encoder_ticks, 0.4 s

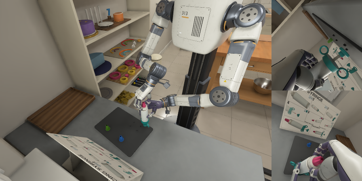R joints 24 13 -57 107 -6 -96 67, 471 -16 208, -1 1 -100, 98 -20 -1, 32, tips 15 23 124, 24 70 125, 6 70 125, -10 43 56, -22 42 51. L joints 31 14 -106 76 -71 -71 31, 470 -16 128, 96 27 4, -27 96 5, 36, tips 15 -20 124, 21 -71 125, 4 -71 126, -12 -72 121, -28 -68 109. Torso joints 898. Camera 840 399 787, -47 -61 -64, -76 65 -6
2326,2193,1401,3269,1977,960,2810,32,15,23,124,24,70,125,6,70,125,-10,43,56,-22,42,51,2401,2211,845,2907,1237,1237,2406,36,15,-20,124,21,-71,125,4,-71,126,-12,-72,121,-28,-68,109,898

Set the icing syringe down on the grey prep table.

2326,2192,1400,3269,1976,959,2810,45,15,16,125,24,77,125,6,77,125,-10,41,59,-21,41,51,2400,2211,845,2907,1237,1236,2406,21,15,-52,114,21,-54,120,4,-64,123,-11,-68,120,-28,-67,109,898
